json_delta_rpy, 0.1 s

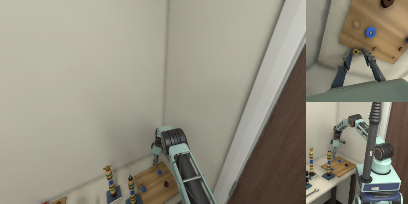R 596 269 22, -9 10 -99, -98 14 10, 42. Base. Camera 10 156 799, 90 21 -38, 22 -97 0

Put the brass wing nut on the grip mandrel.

{"arm": {"grip": 0.26}}
